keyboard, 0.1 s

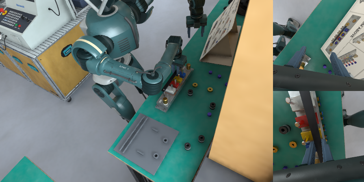R 79 865 825, 0 100 0, -83 0 56, 17. L 223 794 1041, 0 100 0, 100 0 -8, 64. Base. Camera 961, -13 76 63, 99 17 0

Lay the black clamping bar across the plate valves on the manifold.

R> x8
